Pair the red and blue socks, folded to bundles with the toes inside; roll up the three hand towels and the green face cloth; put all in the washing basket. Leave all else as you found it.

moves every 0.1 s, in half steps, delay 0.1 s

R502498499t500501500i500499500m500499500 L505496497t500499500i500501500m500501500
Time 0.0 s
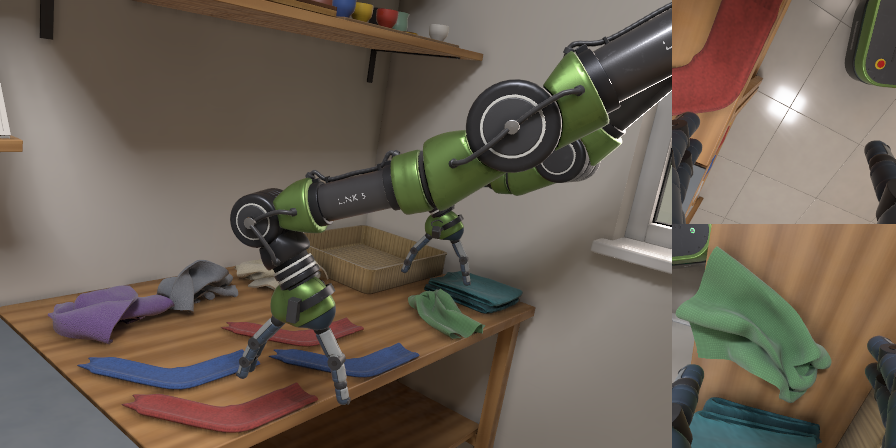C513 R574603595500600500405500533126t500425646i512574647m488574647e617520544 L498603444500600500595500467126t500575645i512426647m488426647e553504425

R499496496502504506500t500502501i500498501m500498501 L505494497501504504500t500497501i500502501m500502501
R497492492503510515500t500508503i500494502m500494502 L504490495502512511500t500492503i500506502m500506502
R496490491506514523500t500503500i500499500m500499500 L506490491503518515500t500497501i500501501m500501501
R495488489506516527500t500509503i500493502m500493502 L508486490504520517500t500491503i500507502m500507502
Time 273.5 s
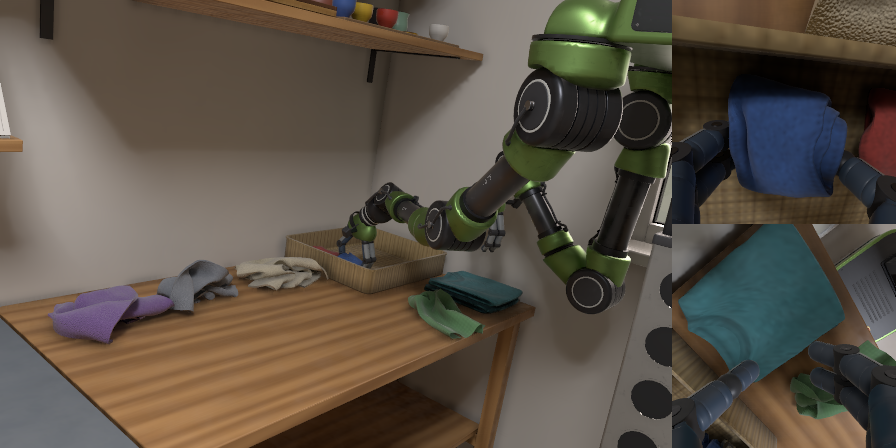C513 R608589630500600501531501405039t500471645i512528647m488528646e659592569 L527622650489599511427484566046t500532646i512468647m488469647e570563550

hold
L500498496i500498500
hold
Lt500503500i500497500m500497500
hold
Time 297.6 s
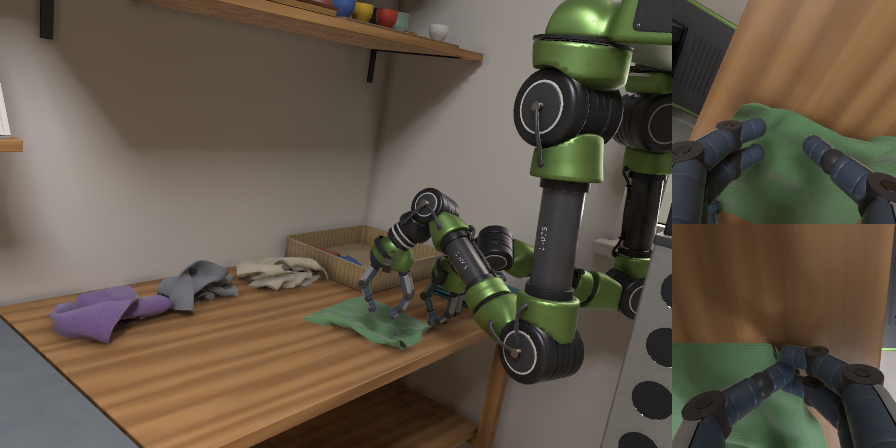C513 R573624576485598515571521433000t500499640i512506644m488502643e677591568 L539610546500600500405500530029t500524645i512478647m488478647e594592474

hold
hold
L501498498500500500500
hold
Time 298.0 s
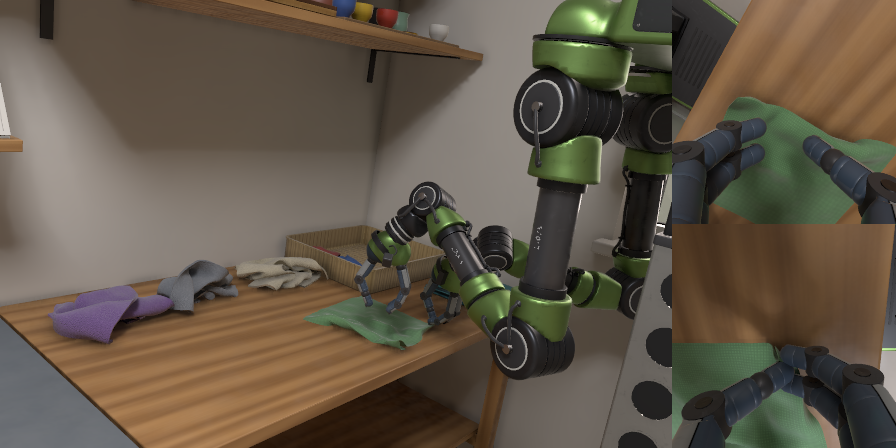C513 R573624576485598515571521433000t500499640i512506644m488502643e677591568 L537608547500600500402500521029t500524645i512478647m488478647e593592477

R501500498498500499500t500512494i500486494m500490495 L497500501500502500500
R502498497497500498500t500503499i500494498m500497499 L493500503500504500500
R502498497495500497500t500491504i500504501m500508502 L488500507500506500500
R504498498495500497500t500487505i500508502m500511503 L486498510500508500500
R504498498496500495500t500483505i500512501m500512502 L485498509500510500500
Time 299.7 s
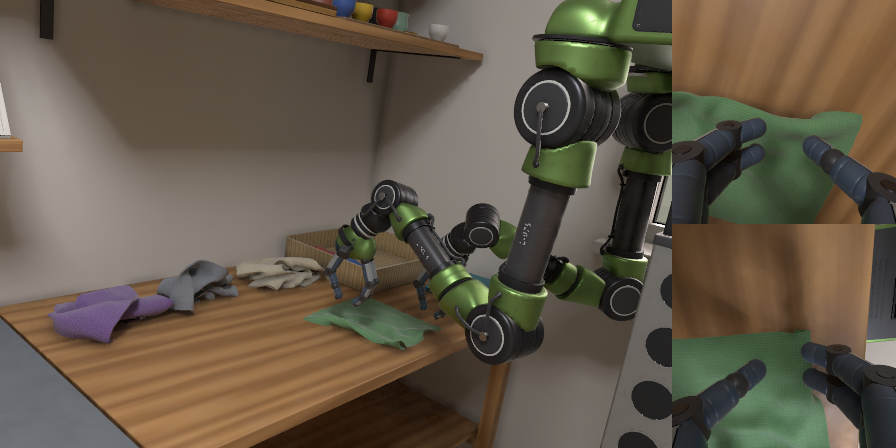C513 R572619577496600503573505432028t500477645i512522647m488522646e667592566 L521610557501600499410501543029t500524645i512478647m488478647e584592490

R453482544497500493500 L458514528
R439494554503500495500 L467514522500506500500
R430502562505500496500 L475514517
R424506567505500496500 L479514515502502501500
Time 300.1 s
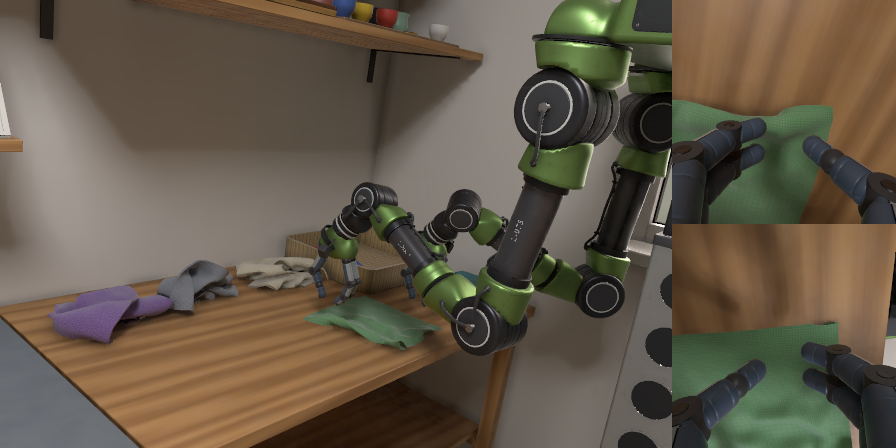C513 R565614583500600500573500432028t500477645i512522647m488522646e655592566 L512613562501600500413501550029t500524645i512478647m488478647e579591495

R421508571504500498500 L480516513502502501500
R421508571504500498500 L481516514
R421508571506500499500 L481516514500502500500
R425510569507500497500 L481516514
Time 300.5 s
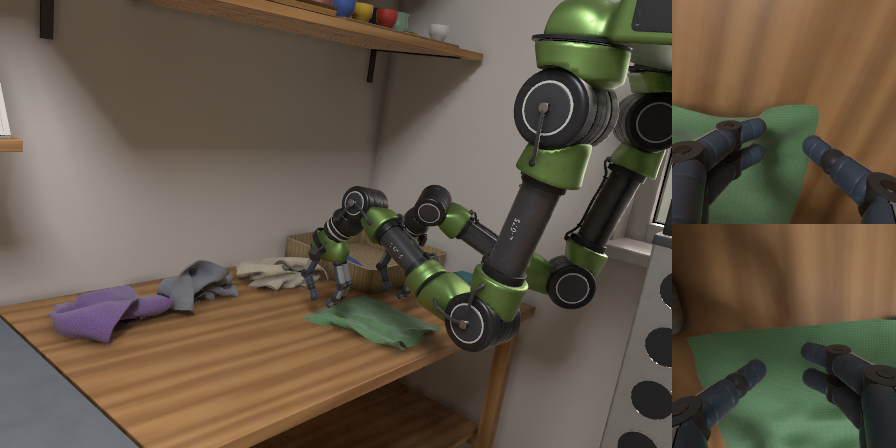C513 R551616595503600502573499432028t500477645i512522647m488522646e640590569 L508616565501600500414501551029t500524645i512478647m488478647e577591497

R430512565507500497500 L482518513500504500500
R443518552 L486520510
R463526536 L491526506
R481534519 L498530503
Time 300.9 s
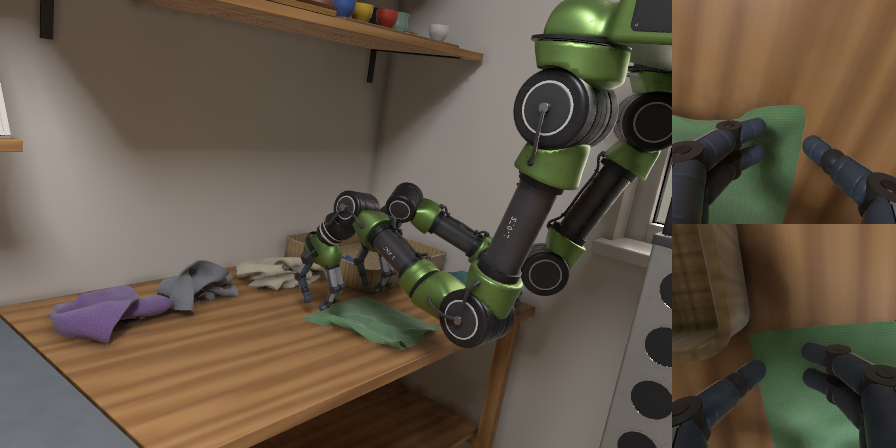C513 R537618608506600505573499432028t500477645i512522647m488522646e628586574 L504619568501600500415501553029t500524645i512478647m488478647e575590499

R493538507 L502534501
R499534502 L503528499
hold
L501506498
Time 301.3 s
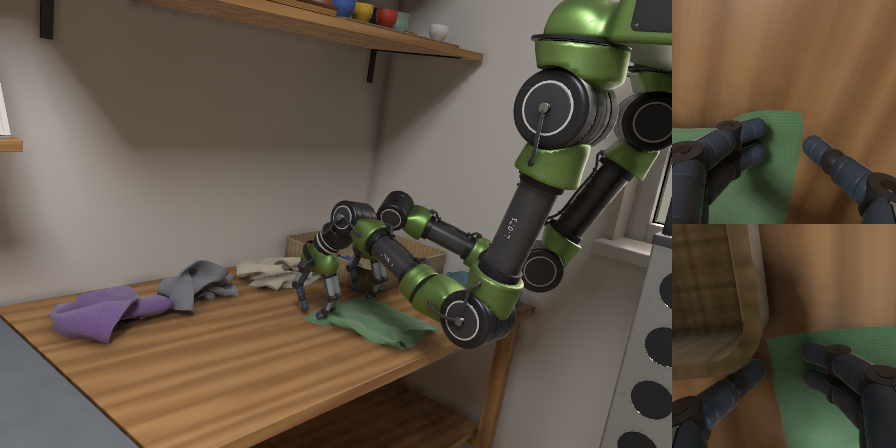C513 R534625611506600506573500432028t500477645i512522647m488522646e626585575 L504625568501600500415501553029t500524645i512478647m488478647e575591498

hold
R503500499
hold
hold
hold
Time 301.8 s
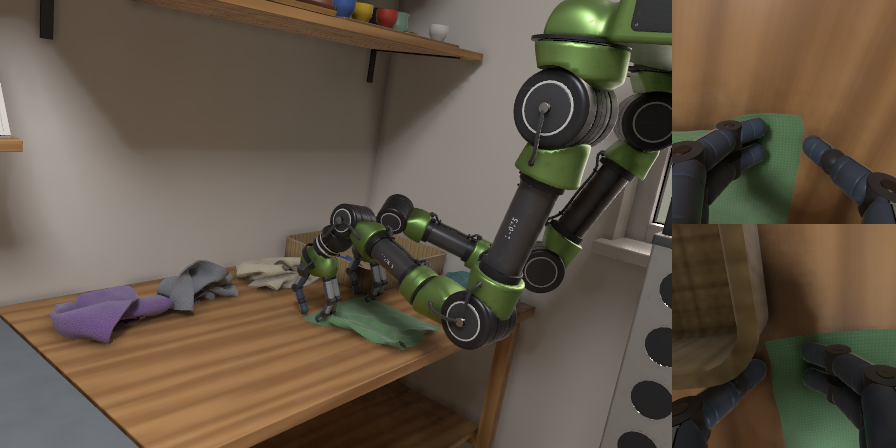C513 R534626611506600506573500432028t500477645i512522647m488522646e627585575 L504626568501600500415501553029t500524645i512478647m488478647e575591498

R502498501 L502498501
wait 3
R503502499 L503502499
R503504499 L503504499
R503506499 L503506499
R502506501
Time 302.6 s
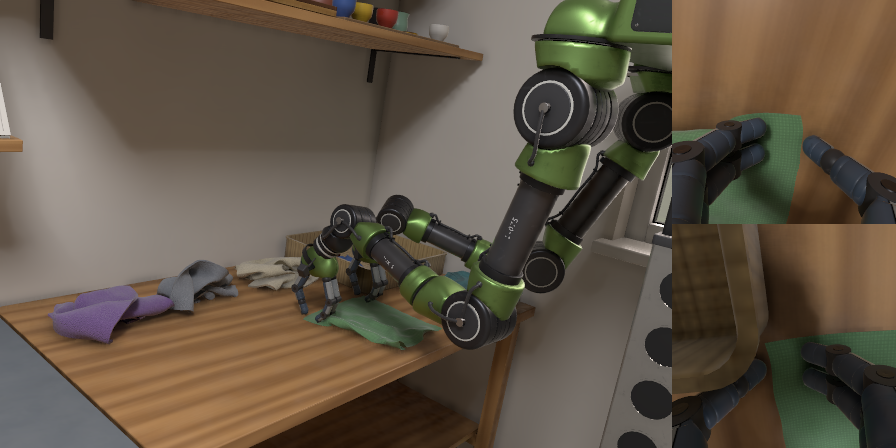C513 R534626611505600506573500432028t500477645i512522647m488522646e627585575 L504626569501600500415501553029t500524645i512478647m488478647e575591498

L503504499
R503504499t500501500i500499500 L503506499t500499500i500502500m500502500
Rt500507498i500495499m500496500 L503506499t500493498i500505498m500505498
R504504498t500515495i500489497m500490498 L504506498t500499500i500501500m500501500
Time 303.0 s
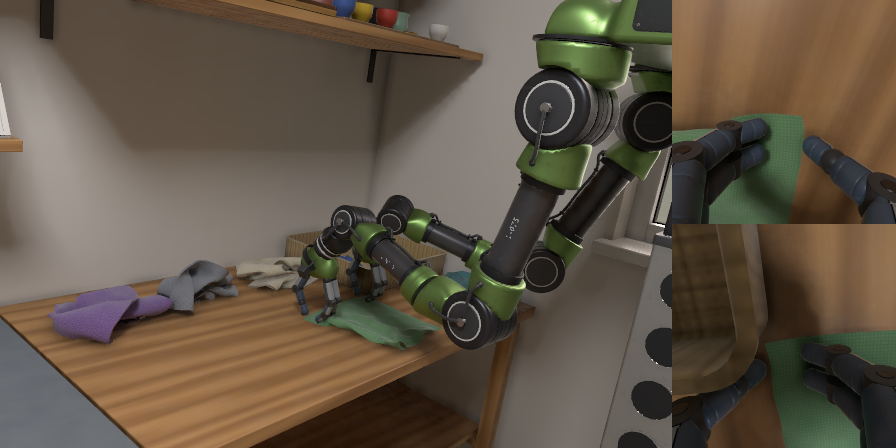C513 R534627611505600506573500432027t500478645i512521647m488522646e627585575 L504627568501600500415501553028t500523645i512478646m488478647e576591498

R505504496t500522491i500482494m500483495 L505504496t500492498i500506499m500506499
R507502497t500516493i500486495m500486496 L508502495t500487495i500510497m500510497
R505500496t500492505i500504503m500503503 L508502495t500479491i500516494m500517494
R506498494t500489507i500507504m500507504 L508502495t500480491i500517494m500517494
